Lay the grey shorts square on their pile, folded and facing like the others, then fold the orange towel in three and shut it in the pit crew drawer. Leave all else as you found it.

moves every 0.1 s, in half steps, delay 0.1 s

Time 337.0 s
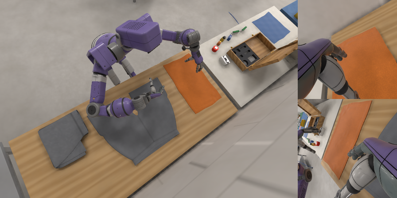C571 R539712351518508598582554481096t515488623i521606624m504606625r487607622e441726305 L607719394500600499428501570096t515512623i521394624m504394625r487393622e588725463

R548454386617546503500e480540520
R548456372620542509500e491532514
R547446385620528512500e514518506
R550440396623514514500e528508500
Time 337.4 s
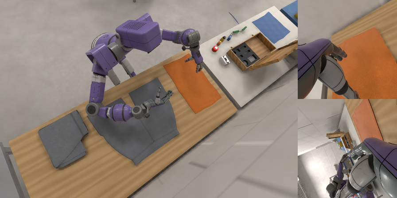C571 R552696325547430553578562512096t515488623i521606624m504606625r487607622e439734308 L607719394500600500428501569096t515512623i521394624m504394625r487393622e588725463

R549448405623506514500e537500498
R551470406623502517500e538496496
R554496409624498522500e540494495
R555520422623496523500e540492495
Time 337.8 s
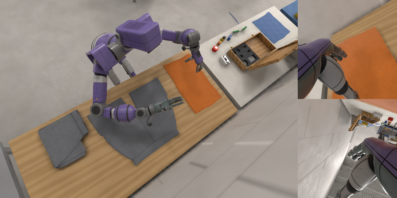C571 R562687304557418488573543553096t515488623i521606624m504606625r487607622e445734308 L607719394500600500428501569096t515512623i521394624m504394625r487393622e588725463

R553538440618494524500e538490496
R551554464614492528500e537486498
R548564484613490530500e537486498
R544568508606488531500e534484498
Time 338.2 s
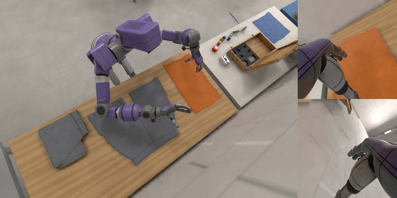C571 R576699288571477434566490574096t515488623i521606624m504606625r487607622e455731307 L607719394500600500428501569096t515512623i521394624m504394625r487393622e588725463

R531568523599490535500
R514562526581498541500
R493550515556506543500
R477536505538510542500
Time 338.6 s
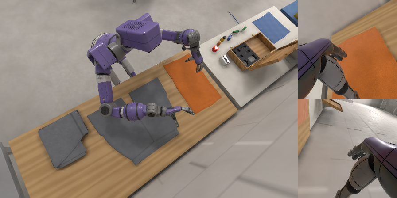C571 R581714291572535440569463562096t515488623i521606624m504606625r487607622e460728307 L607719394500600500428501569096t515512623i521394624m504394625r487393622e588725463

R469530502529512539500
R466526502526514536500
R467522504522514531500
R467518504518512527500
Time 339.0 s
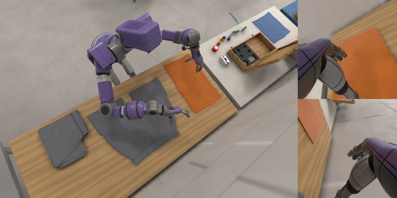C571 R574722293552567448584471547096t515488623i521606624m504606625r487607622e461723305 L607719394500600500428501569096t515512623i521394624m504394625r487393622e588725463

R467514504517512523500
R470510504515510521500
R476508504511508517500
R482506501507508513500
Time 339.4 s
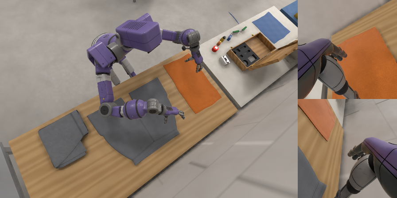C571 R566726294533582454592483535096t515488623i521606624m504606625r487607622e461719304 L607719394500600500428501569096t515512623i521394624m504394625r487393622e588725463

R487504501504506510500
R493502501503504506500
hold
hold
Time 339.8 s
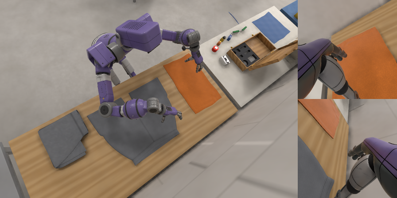C571 R563727294526586455594488531096t515488623i521606624m504606625r487607622e462718304 L607719394500600500428501569096t515512623i521394624m504394625r487393622e588725463

R503502497t500502501i500498501m500498500r500498500 L493504498500506500500t500498501i500502501m500502500r500502500
R504506496500498500500t500507501i500493501m500492500r500492500 L483508497500514500500t500493501i500507501m500508500r500508500e498496516
R506508494t500511501i500489501m500488500r500488500 L479512495500518500500t500489501i500511501m500512500r500512500e498488527
R507508493501498501500t500512500i500487500m500488500r500488500 L479512495500518500500t500488500i500513500m500512500r500512500e497484531
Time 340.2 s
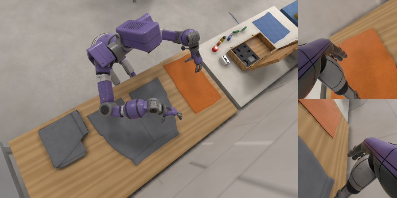C571 R564728294526586455594488531096t515491624i521603625m504604625r488604622e462719304 L605720394500600500432501573096t515509624i521397625m504397625r487396622e587725465

R507508493t500512500i500489500m500488500r500488500 L477512494500520500500t500488500i500511500m500512500r500512500e497484528
R509510492499498501500t500512500i500489500m500488500r500488500 L476512495500520500500t500488500i500511500m500512500r500512500e495494521
R509512492t500514500i500488500m500488500r500488500 L475514494499522501500t500486500i500512500m500512500r500512500e494504514
R510510493t500507500i500493500r500493500 L473514493499524501500t500493500i500507500r500507500
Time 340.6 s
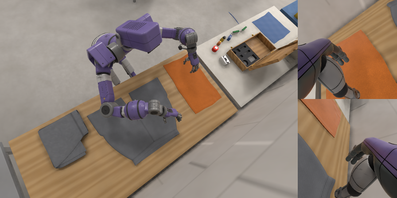C571 R565730292526586456594489533066t515506624i521587625m504587625r488588622e463719304 L600723393501600500443500582066t515494624i521413625m504413625r488412622e587722471

R509512492500498500500t500509500i500496500m500498500r500495500 L472516494501524501500t500491500i500504500m500502500r500505500
R510512490t500499500i500498500m500498500r500498500 L472516494501524501500t500501500i500502500m500502500r500502500
R510510490499498501500t500503500i500496500m500496500r500496500 L470516493500526500500t500497500i500504500m500504500r500504500
R510512490t500508499i500494499m500496499 L470516493499528501500t500492499i500506499m500504499
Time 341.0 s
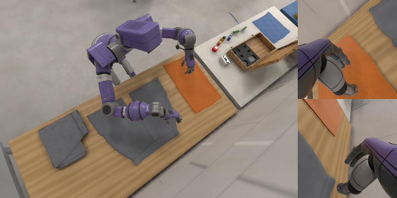C571 R568732290526586456594489534049t515515624i521579625m504580625r488579622e465720305 L593726391500600500461500592049t515485624i521421625m504420625r488421622e585724472

R511512492499498501500t500501500i500498500m500498500r500498500 L468518492499528501500t500499500i500502500m500502500r500502500
R510514490t500506500i500496500m500498500 L468518492500528500500t500494500i500504500m500502500
R511512489500498500500t500497500i500502500m500500501 L466518491500528500500t500503500i500498500m500500501
R511512489501496501500t500498500 L466518491500530500500t500502500
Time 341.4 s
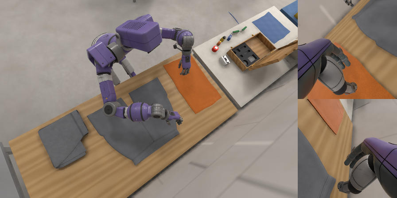C571 R570735288525586455593491535042t515519624i521575625m504577625r488577622e467720306 L587730390500600500478500598042t515481624i521425625m504423625r488423622e585726472

R511512489 L466520494500530500500
R511514489499498501500 L465520492500530500500
R511514489 L465518492501530501500
R513514490499498501500 L465518492501530501500
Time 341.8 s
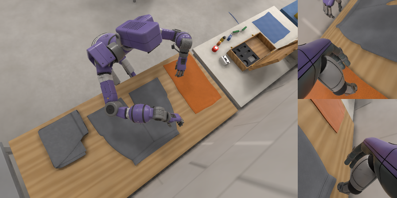C571 R572737286525586456593491537044t515517624i521577625m504577626r488577622e470720306 L580734388501600500500500600044t515483624i521423625m504423626r488423622e584729471

R513512490 L466520491500530500500
R511512489500498500500 L465520492499530501500
R510512490500498500500 L466518491499530501500
R510514490499498501500 L466518491500530500500
